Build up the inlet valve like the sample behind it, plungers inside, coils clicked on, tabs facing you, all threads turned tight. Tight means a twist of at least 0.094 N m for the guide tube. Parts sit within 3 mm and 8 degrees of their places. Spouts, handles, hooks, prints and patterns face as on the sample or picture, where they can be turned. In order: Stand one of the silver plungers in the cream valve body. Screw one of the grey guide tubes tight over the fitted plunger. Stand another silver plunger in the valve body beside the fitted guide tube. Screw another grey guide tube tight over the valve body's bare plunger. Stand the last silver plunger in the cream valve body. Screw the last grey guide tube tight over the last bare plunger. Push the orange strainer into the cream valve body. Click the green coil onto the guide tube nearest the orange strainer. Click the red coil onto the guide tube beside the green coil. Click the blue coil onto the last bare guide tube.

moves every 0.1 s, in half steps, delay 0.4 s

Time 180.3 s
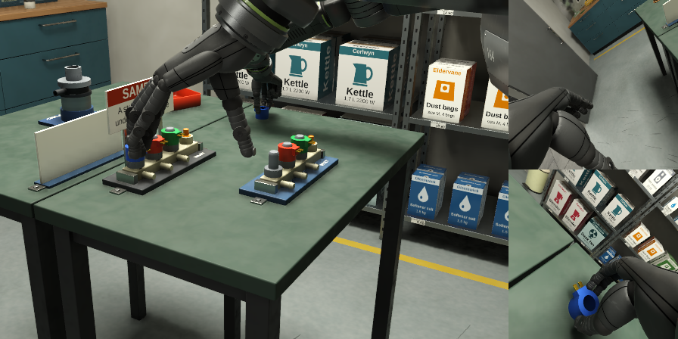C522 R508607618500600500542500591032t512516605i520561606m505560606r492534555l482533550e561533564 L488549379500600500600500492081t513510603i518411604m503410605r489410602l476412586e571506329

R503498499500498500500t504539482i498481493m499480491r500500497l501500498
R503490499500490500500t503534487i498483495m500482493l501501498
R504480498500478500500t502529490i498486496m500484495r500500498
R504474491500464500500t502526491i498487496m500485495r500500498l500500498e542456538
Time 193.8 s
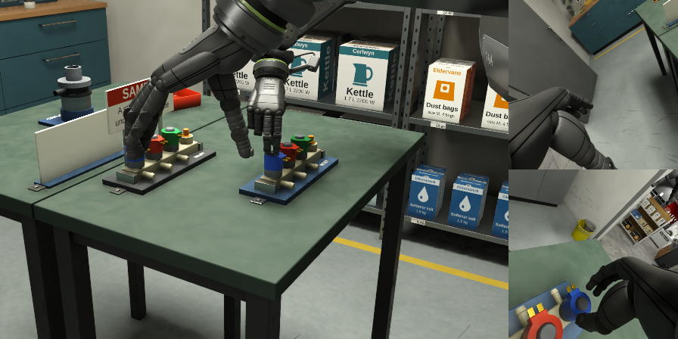C522 R512590499500600500488500401034t513516605i520562605m505563605r492534554l482532550e564519568 L488549379500600500600500492081t513510603i518411604m503410605r489410602l476412586e571506330

R503478499t500498500i500503500m500502500
R504458501t500495500i500505500m500504500e503480502 Le496498502
R506442506t500496500m500504500e512474508
R508436513e517472511 Le499496502
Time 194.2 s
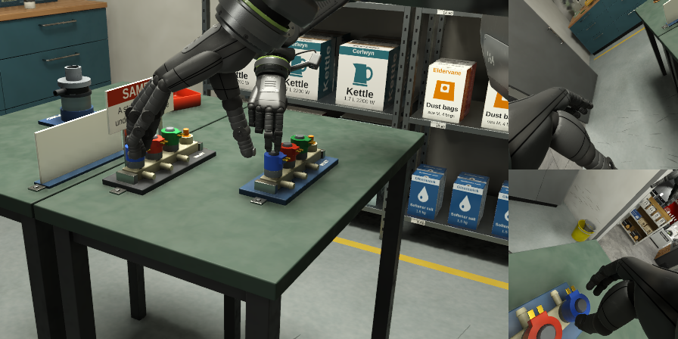C522 R512589499500600500488500401035t513516605i520562605m505563605r492534555l482532550e564519568 L488549379500600500600500492081t513510603i518411604m503410605r489410602l476412586e571506330

R513434523e528476516
R515436532e534478518
R516442533
R516454530
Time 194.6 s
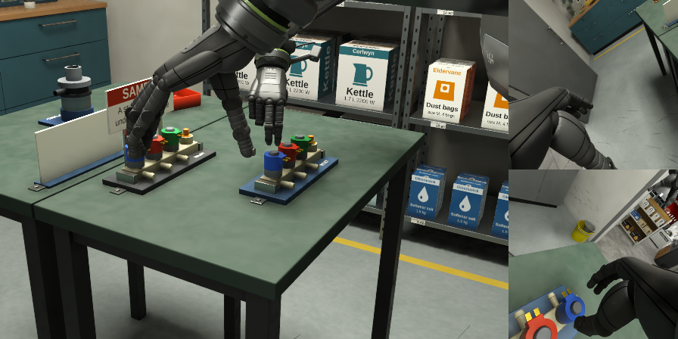C522 R512583499500600500488500401042t512512605i520567605m505567605r492534555l482532550e566516570 L488549379500600500600500492081t513510603i518411604m503410605r489410602l476412586e571506330

R511468522
hold
hold
hold
